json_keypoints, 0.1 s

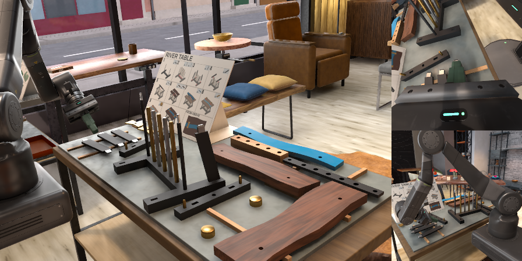R 389 225 96, 4 -81 -58, -96 13 -25, 0. Base. Camera -71 -1003 532, 55 76 -35, 79 -60 -8
{"arm": {"points": [384.2, 322.7, 165.7, 398.4, 223.9, 98.3, 379.2, 226.5, 93.4]}, "base": [0.0, 0.0, 0.000]}

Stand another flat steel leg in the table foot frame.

{"arm": {"points": [384.5, 325.3, 168.1, 417.9, 224.0, 105.5, 360.2, 231.6, 91.1]}}
